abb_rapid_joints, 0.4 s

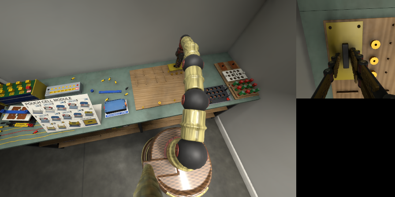R joints 13 71 10 33 0 65 -110, 848 -194 53, 0 0 -100, -99 -11 0, 27. Torso joints 271. Camera 46 183 943, 44 -4 -90, -9 -100 0
MoveAbsJ [13.4,71.1,9.9,33.1,0.1,65.5,-109.7], vmax, fine, tool0;
g_MoveTo 26.9;
Set_torso [271.5];

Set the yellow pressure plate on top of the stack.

MoveAbsJ [13.4,71.2,10.2,33.3,0.1,64.9,-109.7], vmax, fine, tool0;
